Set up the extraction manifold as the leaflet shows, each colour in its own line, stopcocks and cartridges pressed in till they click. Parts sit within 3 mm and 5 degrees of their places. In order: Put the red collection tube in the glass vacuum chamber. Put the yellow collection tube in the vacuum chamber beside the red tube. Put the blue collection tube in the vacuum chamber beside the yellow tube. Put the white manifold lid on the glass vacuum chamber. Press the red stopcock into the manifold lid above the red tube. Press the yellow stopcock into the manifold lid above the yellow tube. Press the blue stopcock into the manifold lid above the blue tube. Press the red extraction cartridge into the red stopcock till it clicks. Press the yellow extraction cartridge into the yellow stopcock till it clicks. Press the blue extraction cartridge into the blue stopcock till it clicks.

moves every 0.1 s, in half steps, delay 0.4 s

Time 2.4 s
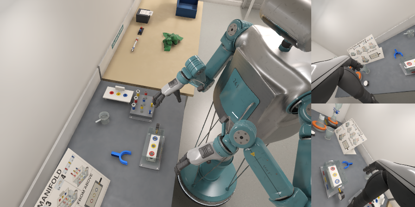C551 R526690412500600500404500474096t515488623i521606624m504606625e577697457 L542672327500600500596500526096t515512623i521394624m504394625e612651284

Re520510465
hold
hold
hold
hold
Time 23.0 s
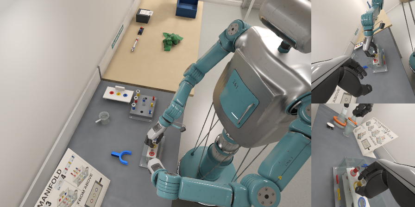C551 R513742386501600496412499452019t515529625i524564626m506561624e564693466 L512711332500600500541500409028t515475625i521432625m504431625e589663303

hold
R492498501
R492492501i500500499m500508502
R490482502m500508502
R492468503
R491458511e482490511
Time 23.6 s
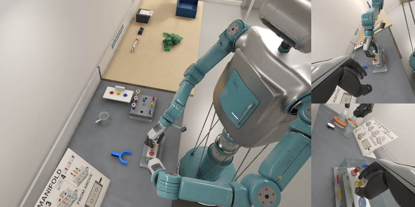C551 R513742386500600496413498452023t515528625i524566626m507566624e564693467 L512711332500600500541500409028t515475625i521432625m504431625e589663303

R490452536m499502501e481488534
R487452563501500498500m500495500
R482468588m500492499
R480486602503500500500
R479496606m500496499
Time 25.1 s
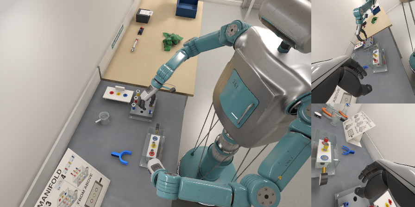C551 R501728442500600499412500452024t515528625i524566625m507566625e567676514 L512711332500600500541500409028t515475625i521432625m504431625e589663303

R497556516
R499552502
R501540498t500504500i500498501m500497500
R501524498t500506500i500496501m500495500
R500512500i500495500m500495500
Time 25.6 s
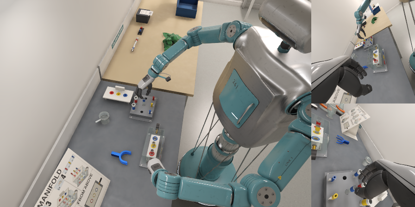C551 R497735460500600500413500452024t515528625i524566625m507566625e570672520 L512711332500600500541500409028t515475625i521432625m504431625e589663303

Rt500506500i500493500m500494500
R500502500t500506500i500493500m500494500
Rt500506500i500494500m500494500
Rt500503499i499498499m500499499
Rt501508497i499497498m500498498
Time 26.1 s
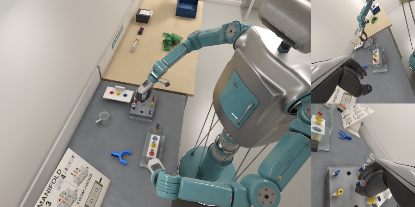C551 R497742460500600500412500452015t515532625i524563626m507562626e571674518 L512711332500600500541500409028t515475625i521432625m504431625e589663303

Rt501509496
Rt501510497i499495498m500496498
Rt501508498i499495499
R500496500m499495499
R500480500
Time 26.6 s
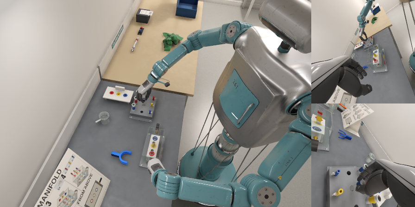C551 R497743460500600500412500452009t515535625i524558626m507559626e571674518 L512711332500600500541500409028t515475625i521432625m504431625e589663303

R500460500
R500432500
R500410497
R503400487
R508406470498500499500
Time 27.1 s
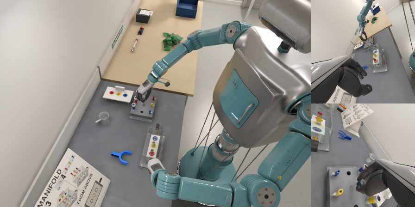C551 R497741460500600500412500452008t515535625i524558626m506558626e571674519 L512711332500600500541500409028t515475625i521432625m504431625e589663303

R516436439
R524468412
R527490399
R528498395497500500500
R528500395e474542427
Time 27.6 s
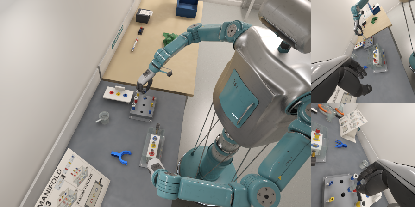C551 R498717456500600500412500452008t515535625i524558626m506558626e567667521 L512711332500600500541500409028t515475625i521432625m504431625e589663303

R528502395e473538421
R528500395
R528502395497500500500
R527502396
R526508403
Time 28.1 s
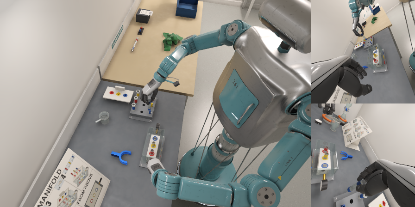C551 R505714431500600499412499452008t515535625i524558626m506558626e561677507 L512711332500600500541500409028t515475625i521432625m504431625e589663303

R521526428
R512546455
R506552481
R503544497
R500526500
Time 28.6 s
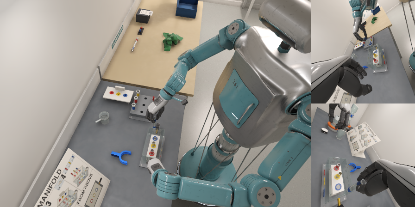C551 R512715403500600498412499452008t515535625i524558626m506558626e556686483 L512711332500600500541500409028t515475625i521432625m504431625e589663303

hold
hold
hold
R502504501500500506500
R504508501502500510500
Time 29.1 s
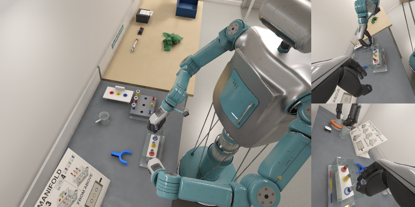C551 R514726397500600498412499452008t515535625i524558626m506558626e560689479 L512711332500600500541500409028t515475625i521432625m504431625e589663303

R504510501502500507500
R501514498
R500522500
R500526500
R500534500e503502503
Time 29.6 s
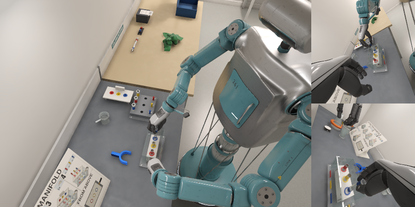C551 R514727397496600498412496452008t515535625i524558626m506558626e561690479 L512711332500600500541500409028t515475625i521432625m504431625e589663303

R500540500
R499538502
R500532500
R500526500
R500520500
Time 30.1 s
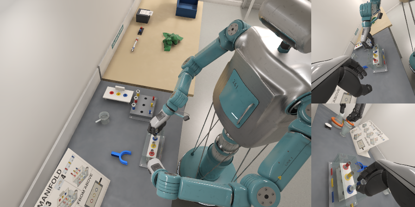C551 R515734397495600498412495452008t515535625i524558626m506558626e563691479 L512711332500600500541500409028t515475625i521432625m504431625e589663303

R500512500
hold
hold
Rt501506498i499496499m500497498
Rt500502500i500499500m500499500
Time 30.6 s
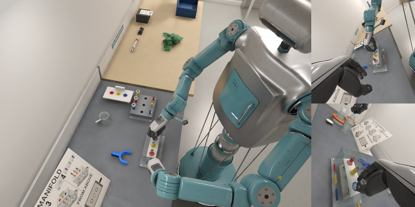C551 R514741397495600498412495452008t515535625i524558626m506558626e564692478 L512711332500600500541500409028t515475625i521432625m504431625e589663303

Rt500499500i500501500m500501500
R500500500t500499500i500502500m500502500
Rt500498500i500502500m500502500
R500500500t500498500i500503500m500503500
Rt500495500i500505500m500505500
Rt501494500i500506500m500506500
Rt501496499
Ri499502499
Rm500503500
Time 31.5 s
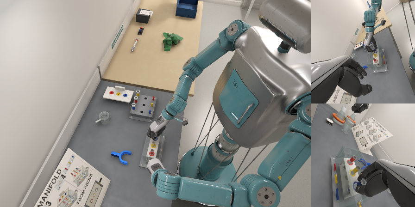C551 R515742397495600498412495452014t514532625i524561626m506561626e564692478 L512711332500600500541500409028t515475625i521432625m504431625e589663303

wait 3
R497498500m501503500
R499490502
R499482502
R499472502
R495462506500504500500t500497500i500502500m499501500
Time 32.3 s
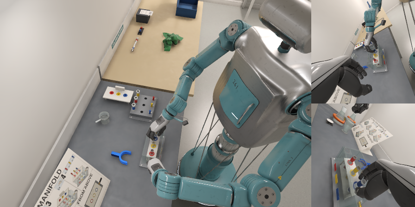C551 R515742397495600498413495452023t515528624i523566625m506565625e564692478 L512711332500600500541500409028t515475625i521432625m504431625e589663303

R483454525497518497500
R472454547493532496500
R462468565491544495500
R456488575490552496500e507500525
R453496576489554498500e510500522
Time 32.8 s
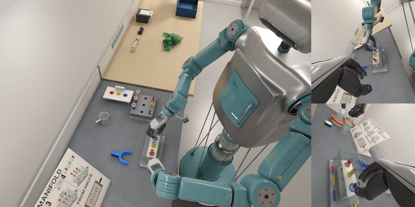C551 R514736398495600498412495453025t515527624i523566625m507568625e563691479 L512711332500600500541500409028t515475625i521432625m504431625e589663303

R454498577489554498500e513502519
R454498577489554498500
R454498577489554501500
R456498575489552504500
R456498575489552504500
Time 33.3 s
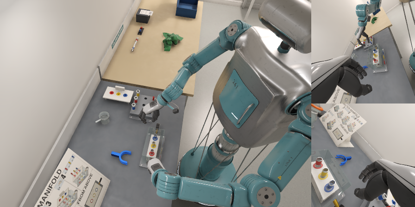C551 R504729414496600491400496492028t515525624i523568625m506568625e565691485 L512711332500600500541500409028t515475625i521432625m504431625e589663303

R456498575489554504500
R456498575490554505500e497498497
R456498575491554508500e493496496
R456496575491554508500
R458496572492554509500
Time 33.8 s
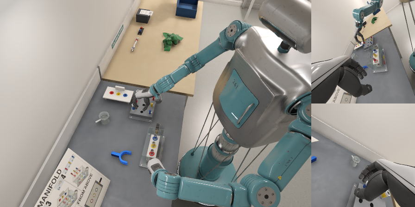C551 R491728435489598483409497541028t515525624i523568625m506568625e568692488 L512711332500600500541500409028t515475625i521432625m504431625e589663303

R455496573494552510500
R455498573494552510500
R457498574494554510500
R458498572496554510500
R457498571498554511500e459476477
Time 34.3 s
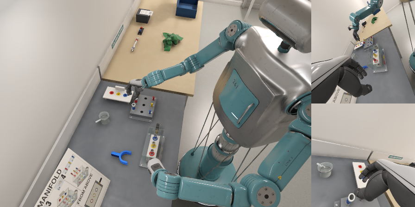C551 R478727457472595483445498583028t515525624i523568625m506568625e565691485 L512711332500600500541500409028t515475625i521432625m504431625e589663303

R455498570499552513500e452468476
R458496567499550513500
R467496553499540510500
R476498537502530507500
R487500518502516504500
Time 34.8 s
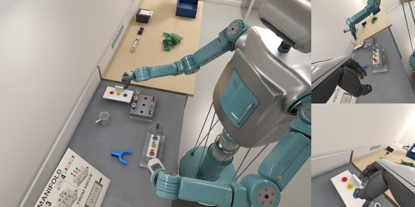C551 R467726475459591495487500599028t515525624i523568625m506568625e558688479 L512711332500600500541500409028t515475625i521432625m504431625e589663303

hold
R502500501
hold
hold
R500504500e500506494
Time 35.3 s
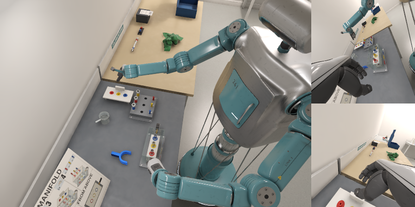C551 R458726488452587509519500598028t515525624i523568625m506568625e548679473 L512711332500600500541500409028t515475625i521432625m504431625e589663303

R500514500e502518489 L500498500e500506494
R500524500e502530486 Le498512490
R498530499e502538486 Le498518487
R498532499e502544486 Le498524487
R500536500e502548486 Le496526489
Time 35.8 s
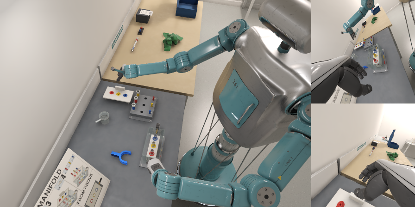C551 R458726489452587509519500598028t515525624i523568625m506568625e548681472 L512711332500600500541500409028t515475625i521432625m504431625e589664303

R500538500e502548486 Le495526488
R500536500e502546486 Le495524488
R500530500e502542486 L500500500e495522490
R500522500e501532487 Le495518493
R500516500e501522487 L498500499e495512496
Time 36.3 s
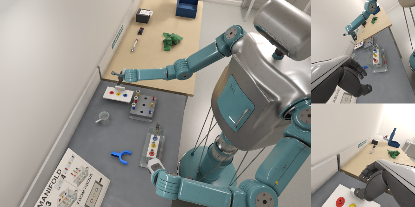C551 R458734489452587509519500598028t515525624i523568625m506568625e549690469 L512711332500600500541500409028t515475625i521432625m504431625e588669300

Re501512487
hold
hold
hold
R503514500
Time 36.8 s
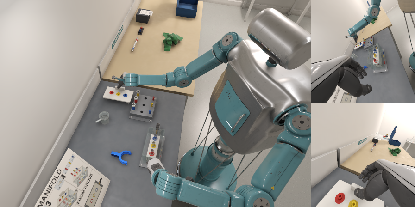C551 R458742489452587509519500598028t515525624i523568625m506568625e549700465 L512711332500600500541500409028t515475625i521432625m504431625e587674298

R504528501
R503536500
R501532498t500502500i500498500m500498500
R501522498t500505500i500496500m500495500
R500512500
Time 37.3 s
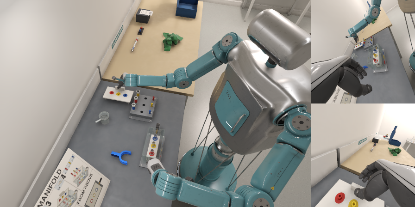C551 R458743489452587509519500598028t515525624i523568625m506568625e549700465 L512711332500600500541500409028t515475625i521432625m504431625e587674298

Ri500496500m500495500
Rt500503500i500496500m500495500
Rt500503500i500496500m500495500
Rt500503500i500496500m500495500
R500502500t500503500i500496500m500495500
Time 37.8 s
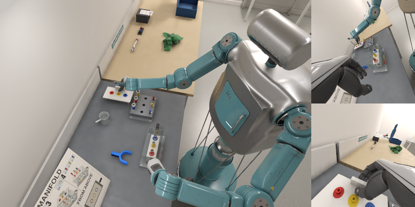C551 R459750489452587509519500598020t515529624i523564625m506564625e549700465 L512711332500600500541500409028t515475625i521432625m504431625e587674298

Rt500503500i500496500m501500500
Rt500501500i500496500
Rt500499500i500495500m500502500
Rt500504499i500499499m500497499
Rt501511497i499496498m499493498
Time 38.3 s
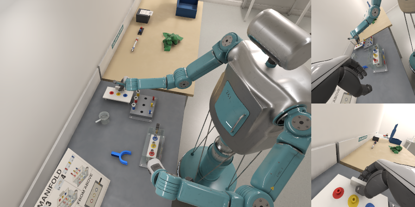C551 R459750489452587509519500598011t515532624i524558625m506558626e549700465 L512711332500600500541500409028t515475625i521432625m504431625e587674298

R500498500t501519494i498494497m499490496
R500480500t501518494i498493497
R500458500t502518494i499492497m499490496
R500428500i499492497e501500508
R502404501e495494527
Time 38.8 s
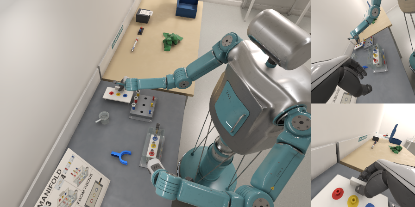C551 R459750489452587509519500598009t516533624i524557625m507557625e549700465 L512711332500600500541500409028t515475625i521432625m504431625e587674298

R501390498m500490495e487488534
R504394490500496500500
R513412466498484499500
R527438441497474500500
R535470427497466500500
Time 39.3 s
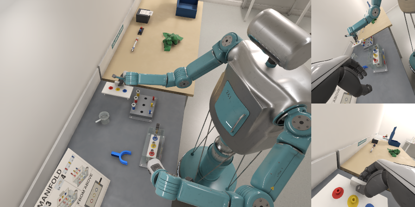C551 R459733489452587510519500598007t515534624i524556625m506557626e549700469 L512711332500600500541500409028t515475625i521432625m504431625e587674298

R536490422497462500500
R536500420497462500500e537530500
R537500418497462500500
R536500420498462499500
R536500420496462499500
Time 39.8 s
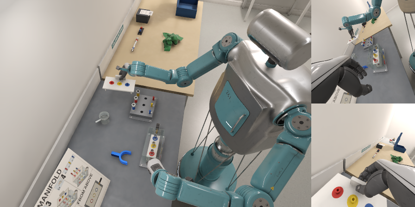C551 R464716477451587500502501600007t515534624i524556625m507556625e552703469 L512711332500600500541500409028t515475625i521432625m504431625e587674298

R534500418496462499500
R534498418496462499500e516508509
R534498418498462499500e500498534
R536500420498462499500e494494534
R536500420497462497500e499500513
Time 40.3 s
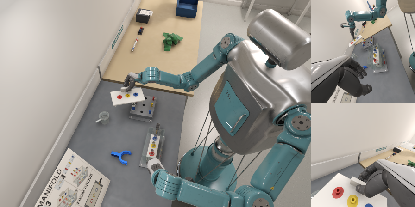C551 R475716452456587479463504593007t515534624i524556625m507556625e563711467 L512711332500600500541500409028t515475625i521432625m504431625e587674298

R536500420495462496500e504502493
R534500418497462497500e505504486
R533498417497462497500e493496496
R534498418497462497500e483490504
R533498420497462497500e486492495
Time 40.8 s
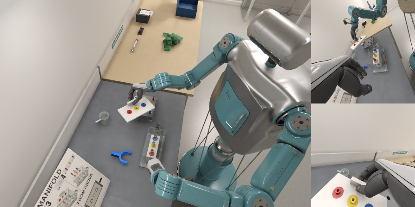C551 R484716432466587465436505576007t515534624i524556625m507556625e563710472 L512711332500600500541500409028t515475625i521432625m504431625e587674298

R534498418497462497500e488494484
R533498417500462497500e477486490
R533500420500464497500e477482490
R528506429498468496500e478484492
R519518450497478497500e482488503
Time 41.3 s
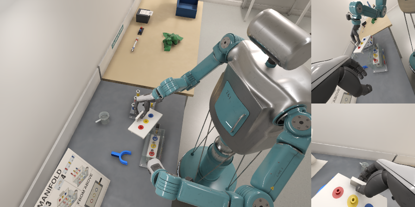C551 R494716409482587454413508549007t515534624i524556625m507556625e561710470 L512711332500600500541500409028t515475625i521432625m504431625e587674298

R510528477498488499500e494496510
R502520494
hold
hold
hold
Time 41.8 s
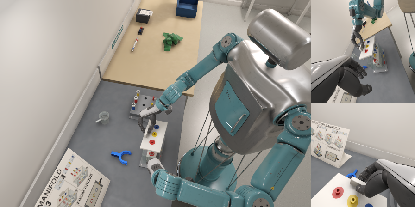C551 R502718389498587451403510521007t515534624i524556625m507556625e556706467 L512711332500600500541500409028t515475625i521432625m504431625e587674298

hold
hold
hold
R499498502i499494498
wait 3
R501504498505498504500
R501510498508496507500
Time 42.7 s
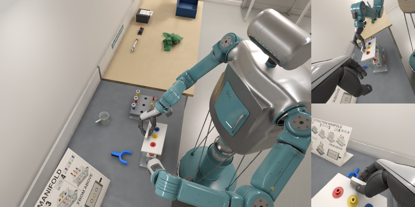C551 R502720389500587451402511519007t515534624i524556625m507556625e556706468 L512711332500600500541500409028t515475625i521432625m504431625e587674298

R500516500508496507500
R500522500505498507500
R500526500
R500526500
R501524498
R500522500
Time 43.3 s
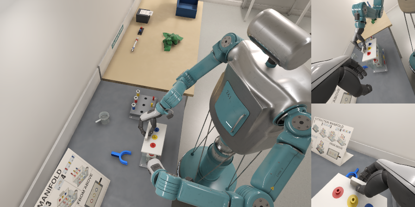C551 R502723389497589455402505518007t515534624i524556625m507556625e557706469 L512711332500600500541500409028t515475625i521432625m504431625e587674298

R500518500
R500514500
R500508500
hold
hold
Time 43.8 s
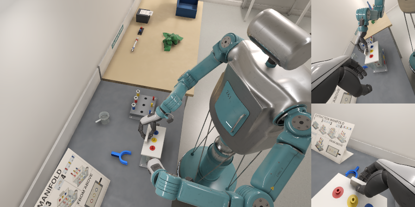C551 R502729388496589455402504518007t515534624i524556625m507556625e559708469 L512711332500600500541500409028t515475625i521432625m504431625e587674298

Rt501509497i499497499m499496498
Rt499500500i500499500m500500501
Rt500499500i500501500m500501500
Rt500499500i500502500m500502500
Rt500499500i500503500m500503500
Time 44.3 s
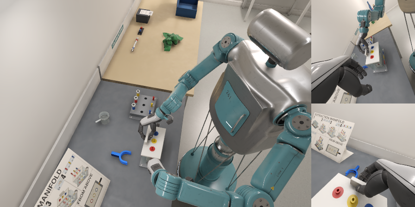C551 R502731388495589455402504518007t516534624i524556625m507556625e560708470 L512711332500600500541500409028t515475625i521432625m504431625e587674298

Rt500498500i500503500m500504500
Rt500492499i500509500m500512500
Rt500494500m500513501
Rt500497500m500508501
Rm500501500
Rm500499500
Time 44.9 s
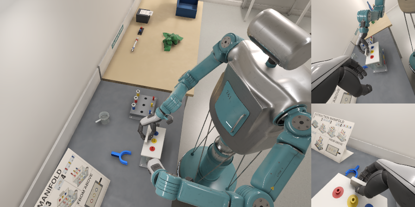C551 R502731389496589455402504518012t515531625i524559625m507558624e560708470 L512711332500600500541500409028t515475625i521432625m504431625e587674298

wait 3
R500494500
R500486500
R502476501
R500464503501498498500
R501460517503490500500t500501500i500499500m500499500e477484517
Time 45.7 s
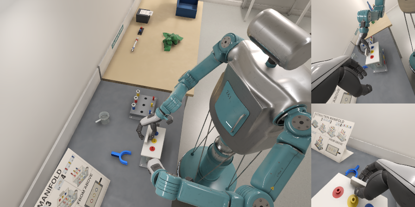C551 R502731389496589455402504518026t515526624i524567625m507568625e560708470 L512711332500600500541500409028t515475625i521432625m504431625e587674298

R503462540507478501500t500505499m499498500
R506478561510468501500t500502500
R506496566511464499500t500502500
R508510568511462499500t500504499i500498500m500498499
R505514568511462502500t500499500i500501500m501500500
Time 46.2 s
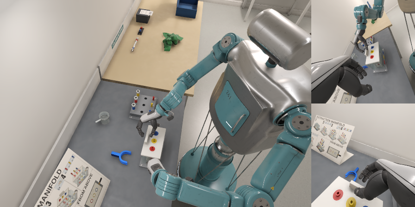C551 R502724390497590456401504515026t515526624i524567625m507568625e557706471 L512711332500600500541500409028t515475625i521432625m504431625e587674298

R506514569510464504500t500503499i500499500m500498500
R508514568510464504500t500499501m500499501
R508514568510464504500t500501500m499500500
R508514568510464504500t500505499i500497499m500498499
R508514568509464505500t500501500i500501500m500499500
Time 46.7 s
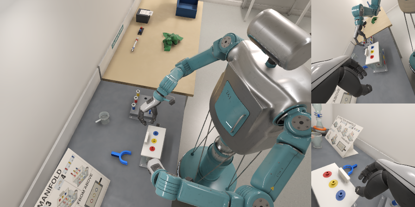C551 R504723408509594466402503483020t515531624i524565625m506565625e555701491 L512711332500600500541500409028t515475625i521432625m504431625e587674298

R508516568509462508500t500503499i500499500m500497500
R508516568509462508500t500505499i499498500m500496499
R508514568509464508500t500497501i500499501m500501501
R509514569508464507500
R509514569508464507500m500503501
